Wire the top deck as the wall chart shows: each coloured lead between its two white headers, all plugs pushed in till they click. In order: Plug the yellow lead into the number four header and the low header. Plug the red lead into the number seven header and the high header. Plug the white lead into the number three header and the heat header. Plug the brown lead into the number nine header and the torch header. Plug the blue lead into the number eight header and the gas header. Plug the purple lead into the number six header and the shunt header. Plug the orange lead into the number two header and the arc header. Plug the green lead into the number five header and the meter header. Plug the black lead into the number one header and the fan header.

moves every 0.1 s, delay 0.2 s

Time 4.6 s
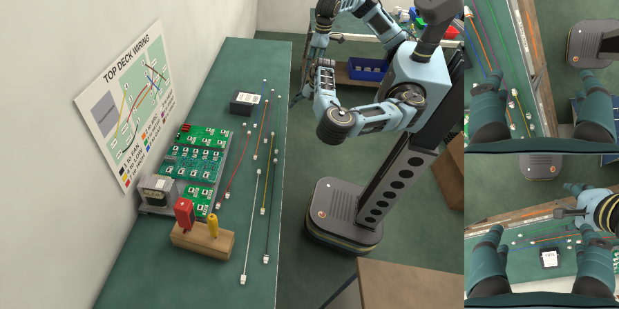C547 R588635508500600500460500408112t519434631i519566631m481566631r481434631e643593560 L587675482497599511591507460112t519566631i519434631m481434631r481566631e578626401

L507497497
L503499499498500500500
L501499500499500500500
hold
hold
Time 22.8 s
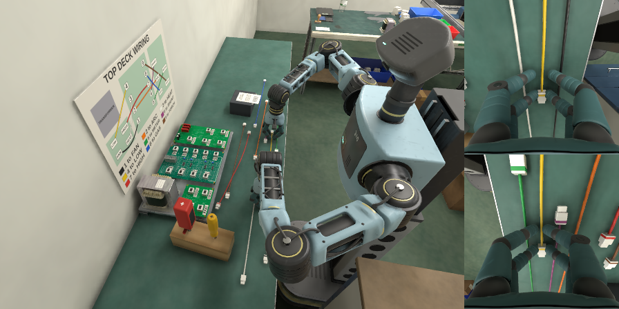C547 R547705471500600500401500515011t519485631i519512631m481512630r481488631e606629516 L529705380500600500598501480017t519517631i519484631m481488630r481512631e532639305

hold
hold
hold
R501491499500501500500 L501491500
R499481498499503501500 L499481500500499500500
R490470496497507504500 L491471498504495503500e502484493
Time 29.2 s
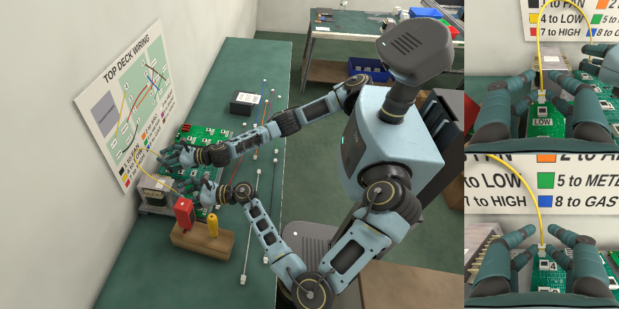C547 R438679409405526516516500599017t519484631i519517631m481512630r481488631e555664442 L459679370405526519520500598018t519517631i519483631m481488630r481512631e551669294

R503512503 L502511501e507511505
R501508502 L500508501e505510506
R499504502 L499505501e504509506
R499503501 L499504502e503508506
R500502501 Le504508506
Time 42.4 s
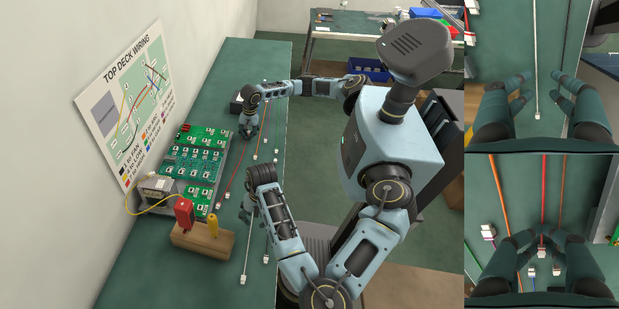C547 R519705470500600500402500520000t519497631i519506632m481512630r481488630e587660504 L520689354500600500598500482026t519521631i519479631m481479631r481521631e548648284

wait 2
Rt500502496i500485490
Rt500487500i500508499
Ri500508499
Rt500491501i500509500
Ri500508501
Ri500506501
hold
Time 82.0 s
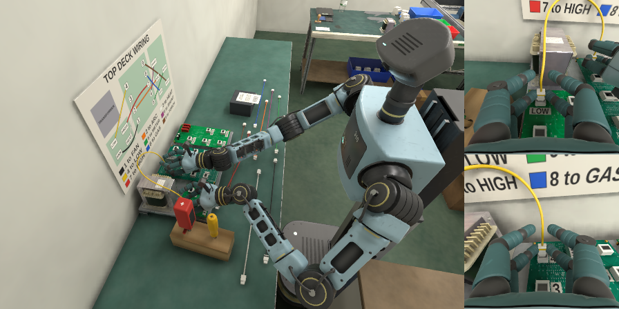C547 R438686410404525514516507599017t519484631i519516631m481513631r481489630e557668441 L460686370409537517517497599018t518517631i519483631m481487630r481511631e555678300

R504502500 L504502500
R503503500
L503502501
L502502501
hold
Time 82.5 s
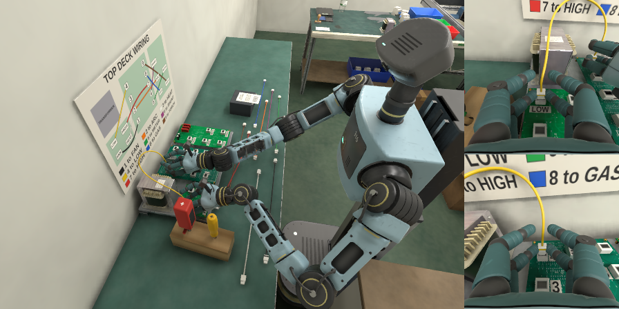C547 R439686410404525514516507598017t519484631i519516631m481513631r481489630e558669441 L460686370408537517517497599018t518517631i519483631m481487630r481511631e555678300

hold
R502505500 L501504501
R501507500 L501507501
R501509500 L501509501
R500510500 L500509501
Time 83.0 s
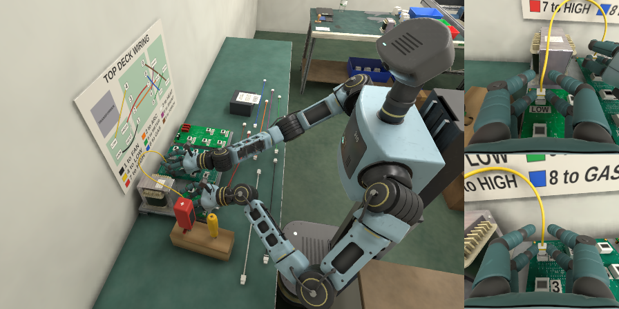C547 R439686410404525514516507599017t519484631i519516631m481513631r481489630e558669441 L460687370408536517517497599018t518517631i519483631m481487630r481511631e556678300

R499512500 L499511501
R498513501 L499511501
hold
R499507501
R500504501 L500504501
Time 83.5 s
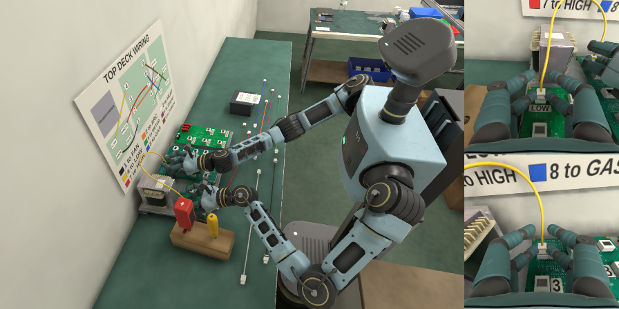C547 R439688410404525514516506599017t519484631i519516631m481513631r481489630e558668440 L461688370408536517517497599018t518517631i519483631m481487630r481511631e556679301

R501500501 L501500500
hold
R501500501
hold
hold
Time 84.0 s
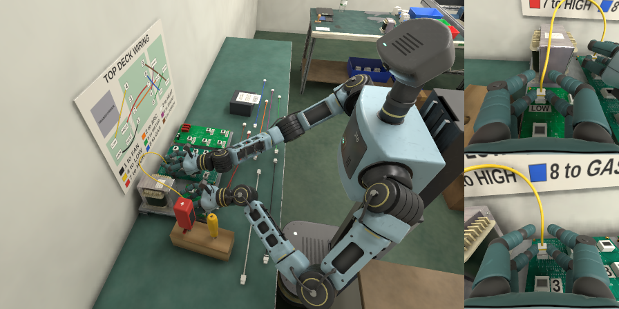C547 R439688410404525514516506599017t519484631i519516631m481513631r481489630e558669441 L460688370409537517517497598018t518517631i519483631m481487630r481511631e556679300

Rm500475487r500524487 Lm500524487r500476487
Rm500499500r500499500 Lm500499500r500499500
Rt500498500i500502500m500502500r500498500 Lt500502500i500498500m500498500r500502500
Rt500495500i500505500m500504500r500496500 Lt500505500i500495500m500496500r500504500
Rt500496500i500504500m500504499 Lt500503500i500496500
Rm500503500 L501499501
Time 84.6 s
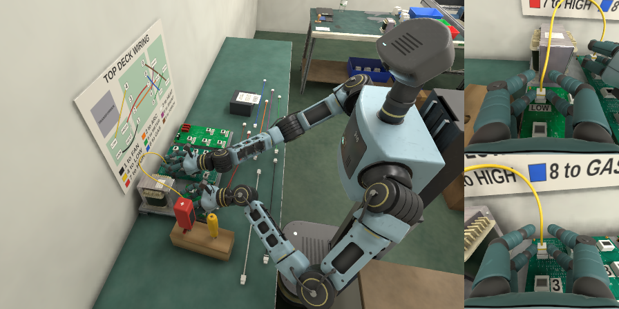C547 R439688410404526514516506599020t519482631i519518631m481516631r481486631e558669441 L461688370409537517517497599021t518519631i519481631m481484631r481514631e556679300

Rm500504500r500496500
Rr500495500 Lm500497500r500505500
Lt500501500r500505500
hold
R504494500 L503495500m500498500
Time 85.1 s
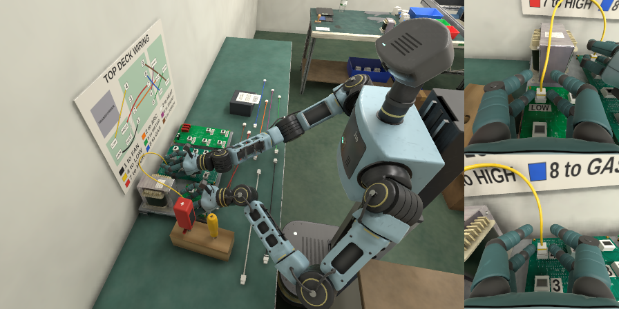C547 R439688410404526514516507598025t519479631i519520631m481520631r481481631e558669441 L461688370409537517517497599026t518520631i519479631m481481631r481518631e556679300

R508486499r500499500 L507486499e497495496
R520480497501499500500 L513480498r500501500e498493492
R538478494501498499500 L519479497500501499500e500492489
R556480491502497498500 L523483497499502499500e504493488
R568484489502497497500 L525488497499502499500e506494487
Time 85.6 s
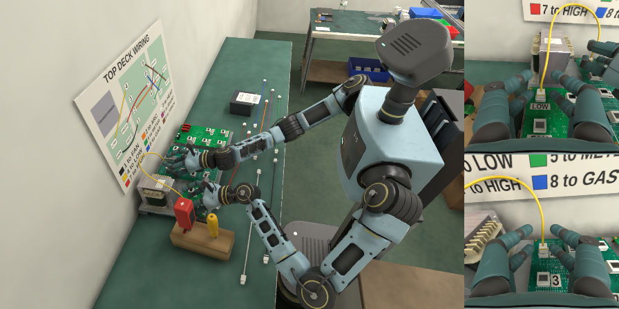C547 R445682408404526513515506599025t519479631i519521631m481521631r481479631e561674445 L464683369409537517517497598026t518521631i519479631m481479631r481521631e556677297

R572488489503496496500 L525492497499503499500
R572490492505494494500e527522524 L524494497499503498500
R566491500507490491500e522514529 L523496498499503497500
R557491511510486487500e516505536 L522498500498503497500
R545492520512482484500e510497541 L520500503498503496500
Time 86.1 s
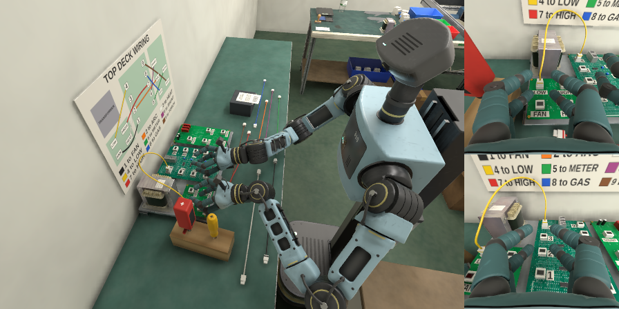C547 R476677404406533506506499600025t519479631i519521631m481521631r481479631e573685457 L475679368411540521522497598026t518521631i519479631m481479631r481521631e559674291

R535493527514479481500 L517501505498503496500
R526493532515477480500 L515502505498502495500
R521494535516476479500 L513502505498502496500
R518494536516476479500 L513503505498502496500
R518496536516476478500 L512503505498502496500
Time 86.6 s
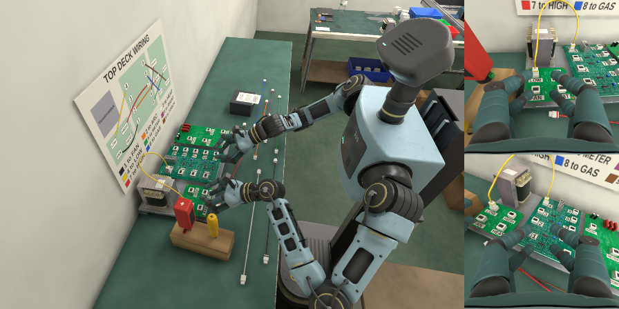C547 R491674416419558488472481594025t519479631i519521631m481521631r481479631e576681475 L482679369414546523525499597026t518521631i519479631m481479631r481521631e560673289

R518498537515476478500 L511504505498502496500
R518502538515477479500 L510505506499502497500
R519507539514477480500 L509506506499503498500
R520511540514478480500 L509508506500503499500
R521517542514479480500 L507510506500503500500
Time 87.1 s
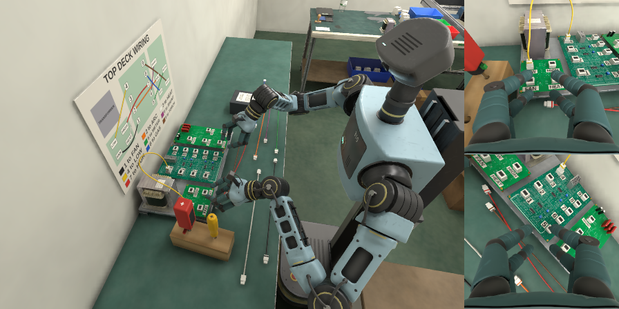C547 R500675432448583480434476571025t519479631i519521631m481521631r481479631e575671487 L487682372418551525529500596026t518521631i519479631m481479631r481521631e560674290

R522522543514480481500e508484520 L506511506500503501500
R522526543513480482500e510481522 L504511506500503502500
R523528543513480482500e511479523 L503512506501503502500
R522527542512481483500e510483518 L503513505501503502500
R522526539511483484500e509483516 L503512505501503502500
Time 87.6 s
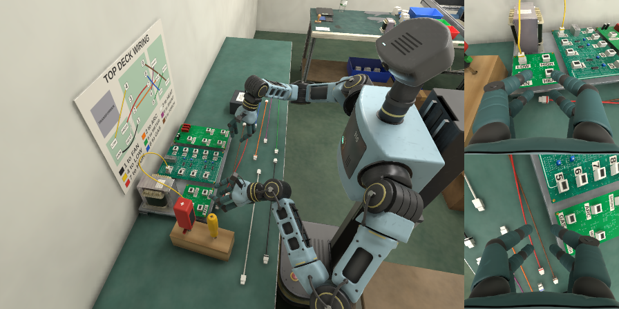C547 R510686451479597488410486541025t519479631i519521631m481521631r481479631e579663497 L489687375418550529533500594026t518521631i519479631m481479631r481521631e562675290

R518522533510486487500e507485512 L503509504501502502500
R514517525508490490500 L503507503501502502500
R509510515505494494500 L502504502
R505504507502497497500
hold
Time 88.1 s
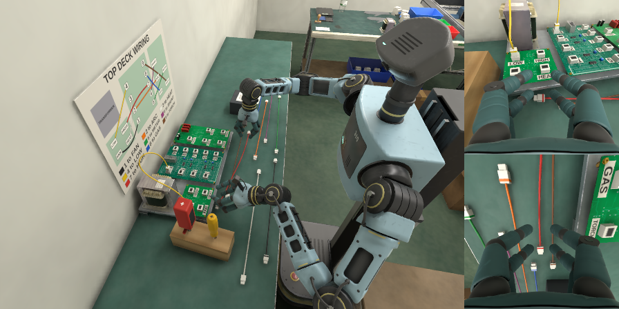C547 R517695464499600499402499521025t519479631i519521631m481521631r481479631e583658502 L490691377418547532536500593026t518521631i519479631m481479631r481521631e565676289

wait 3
L501500499
R501500499 L501500498
hold
hold
R500499499
hold
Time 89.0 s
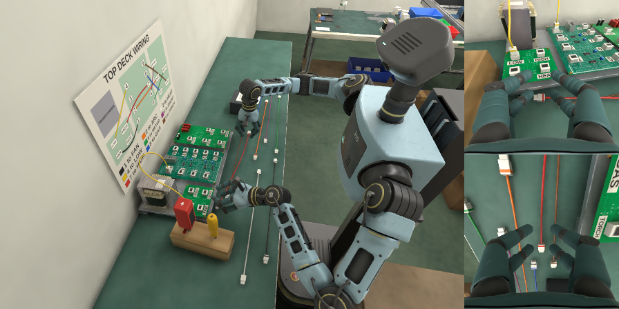C547 R518696465500600499402500520025t519479631i519521631m481521631r481479631e583658502 L490691376418547532536499593026t518521631i519479631m481479631r481521631e565676289

hold
Lt500495500i500505500m500504500r500495500
hold
Li500505500m500504500r500495500
Lt500495500i500505500m500504500r500495500
Lt500495500i500505500m500504500r500495500
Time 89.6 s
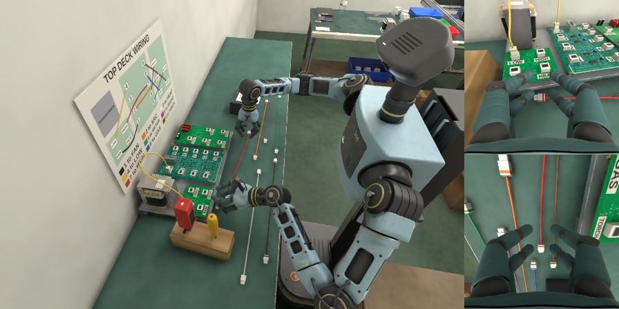C547 R518696465500600499402500520025t519479631i519521631m481521631r481479631e582658502 L490691376418547532536500593019t518517631i519482631m481482631r481517631e565676289

Lm500504500
Li500503499r500497499
Lt500493497i500512495m500511496r500488495
L500501500t501500500i500501500m500502500r500499500
L498506501500500502500t500501501m500500501r500502501
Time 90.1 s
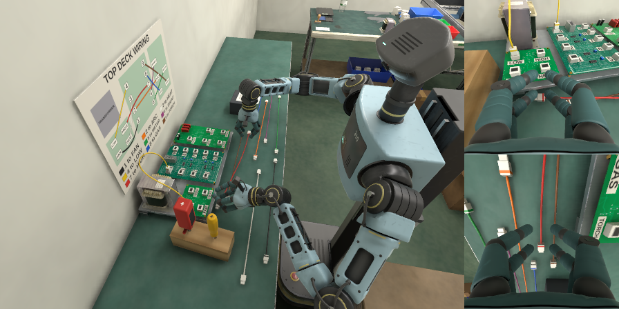C547 R518696465500600499402500520025t519479631i519521631m481521631r481479631e582658502 L490691376418547532536500593008t518512631i519488631m481487631r481512631e565676289

L495513501501500504500i500495502
L494516502501500504500
L495516501501500504500e503505503
L497514501
L499512500
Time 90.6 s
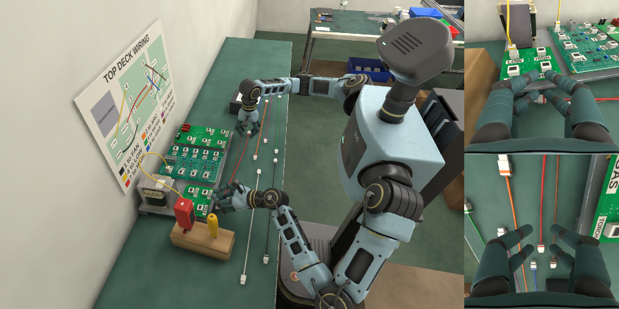C547 R518696465500600499402500520025t519479631i519521631m481521631r481479631e582658502 L488695377416544533536500593007t518512631i519489631m481488631r481512631e566678290

L500508500
L501503499500499500500
L504500497500498500500
L507500494500497500500
L509500493500497500500
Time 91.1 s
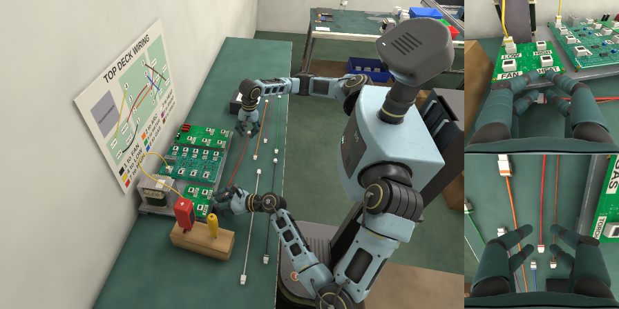C547 R518696465500600499402500520025t519479631i519521631m481521631r481479631e582658502 L487699377415542532536500593008t518512631i519488631m481488631r481512631e567679291

L509500491500496500500r500499500e510504499
L508500491500496500500e512506500
L508500490500495500500e513507501
L507500490500495500500e512507501
L506500489500495500500e512506501
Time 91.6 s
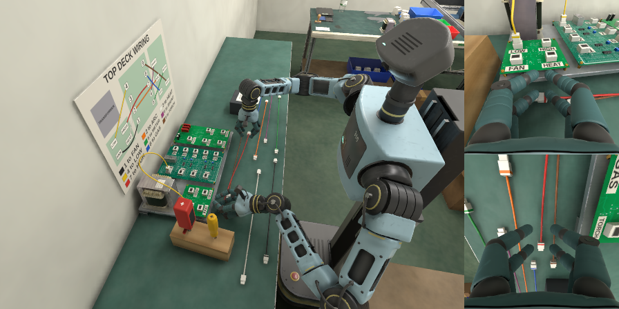C547 R518696465500600499402500520025t519479631i519521631m481521631r481479631e582658502 L490699374414542528531500595008t518512631i519488631m481488631r481513631e572681290

L506500490500495500500e512506502
L505500490500495500500e512506502
L504500493r500498499e508505502
hold
hold
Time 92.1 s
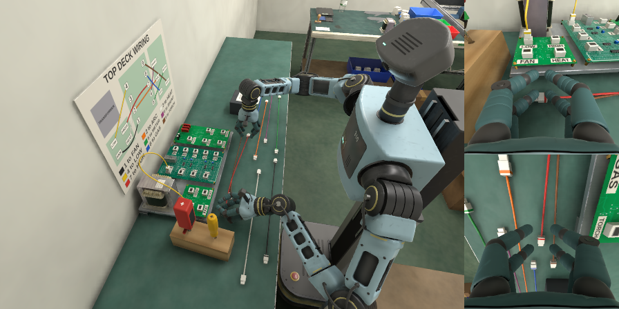C547 R518696465500600499402500520025t519479631i519521631m481521631r481479631e582658502 L492700369412542522524500597008t518512631i519488631m481488631r481513631e577683290

hold
L500493499t500506500i500494501m500494500r500504500
L500487499499501500500t500509500i500491501m500491500r500509500
L500485500497504499500i500491500r500510500
L501488501494507497500r500506500
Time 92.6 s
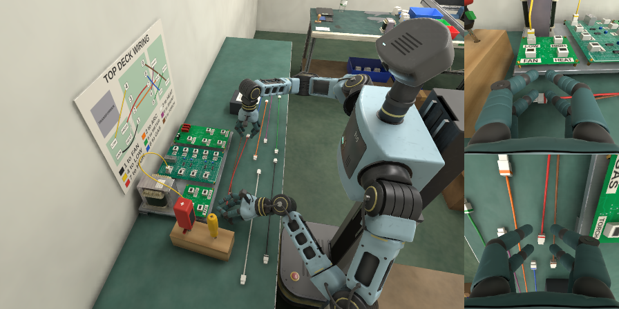C547 R518696465500600499402500520025t519479631i519521631m481521631r481479631e582658502 L493698369412543521523500597016t518516631i519484631m481484631r481515631e577683290

L501491502491512494500
L500492502487516492500i500499500
L500492503483522489500
L501492503479527487500
L501493504478530486500
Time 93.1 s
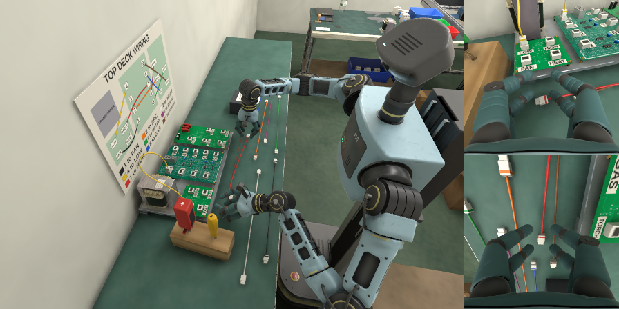C547 R518696465500600499402500520025t519479631i519521631m481521631r481479631e582658502 L493694370421555529542512590026t518521631i519479631m481479631r481521631e569676286

L501494504477531485500
L501496505477531485500
L501498505476531484500
L501500505476531484500
L501501506476531484500
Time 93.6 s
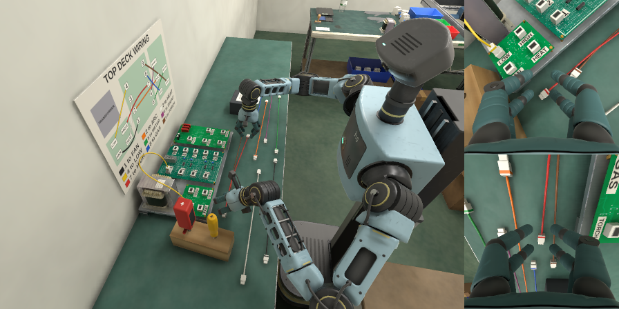C547 R518696465500600500402500520025t519479631i519521631m481521631r481479631e582658502 L493693372452581534581525554026t518521631i519479631m481479631r481521631e555666287

L501502505477531485500
L502502505477531485500
L502503504477530486500
L503503503479527487500
L502502502483521490500
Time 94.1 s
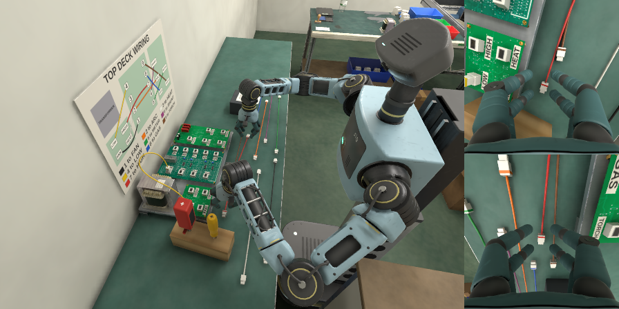C547 R518696465500600500402500520025t519479631i519521631m481521631r481479631e582658502 L494695374487598516599513502026t518521631i519479631m481479631r481521631e540661302

L502501501488515493500
L502500501493509496500
hold
hold
hold
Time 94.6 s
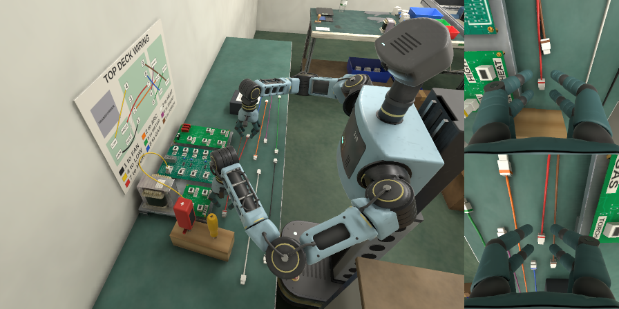C547 R518696465500600499402500520025t519479631i519521631m481521631r481479631e582658502 L495695374500600500598500478026t518521631i519479631m481479631r481521631e534658311

R501506499501504500500 L500507499500497500500
R501513499501507500500t500506499i500491498m500491498r500508498 L499514499500495500500
R501518498501507500500t500503500i500497500m500497500r500503500 L499519499501495500500e502504499
R501518499500505500500t500508497i500488496m500488496r500512496 L500518500501496500500
R501513499500503500500t500499501i500501501m500501501r500499501 L501514499
R501509499i500503501m500503501 L501509500
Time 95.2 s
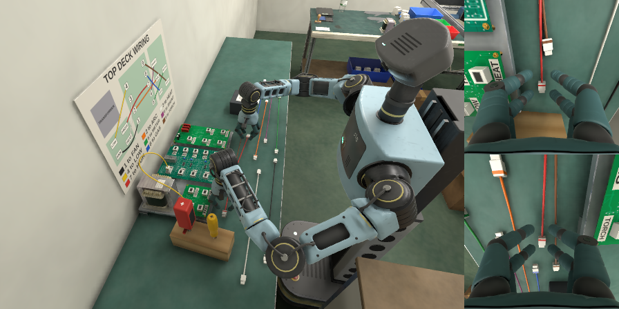C547 R518700465500600500404500527017t519483631i519516630m481516630r481483630e583660502 L494700374500600500598500483026t518521631i519479631m481479631r481521631e535659311

R501506499m500505502 L501506499
R501506500 L501506500
R501505500 L501505499
R501504500 L501504500
R501502499 L501502499
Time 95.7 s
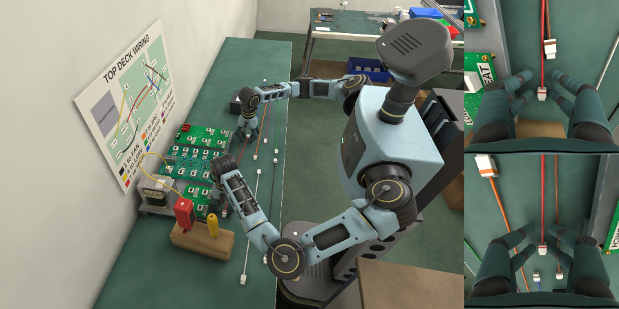C547 R518704465500600500404500529020t519482631i519518631m481517631r481483631e584661502 L495705374500600500599500484026t518521631i519479631m481479631r481521631e536660311

hold
hold
Rt500499500
Rt500505500i500496500m500495500r500505500 Lt500495500i500505500m500505500r500495500
hold
Ri500496500 Lt500494500i500505500m500505500r500495500
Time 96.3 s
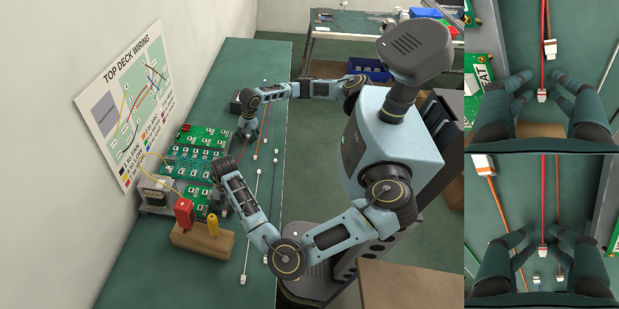C547 R518705465500600500404500529019t518483631i519518631m481517631r481483631e584661501 L495705374500600500599500484025t518520631i519479631m481479631r481521631e536661310

Rt500505500i500496500r500502500 Lt500494500i500505500m500505500r500495500
Rt500505500i500496500m500500499r500499500 Lt500494500i500505500m500505500r500495500
Rt500505500i500496500 Lt500494500i500505500m500505500r500495500
Rt500505500i500496500 Lt500494500i500505500m500503500r500498500
Rt500505500i500496500 L501501500t500494500i500505500m500501500r500500499
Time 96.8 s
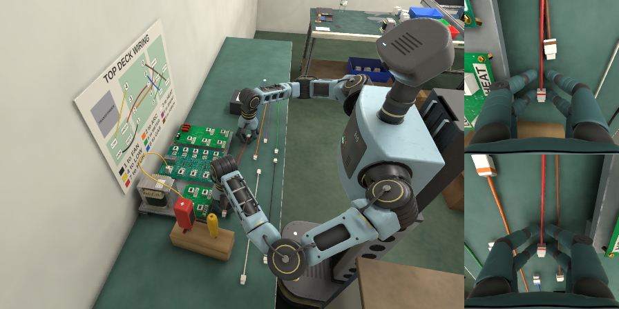C547 R518705464500600500404500529005t518490631i519512631m481515631r481485631e584661501 L495705374500600500599500484008t518511631i519487631m481485631r481514631e536661310

Rt500504500i500496500m500501500 Lt500494500i500505500
Rt500505500i500496501 Li500505500
Rt500506500i500495500r500501500 Lt500494500i500506500
Ri500494500 Li500507499r500501500
Ri500492499 Li500508499
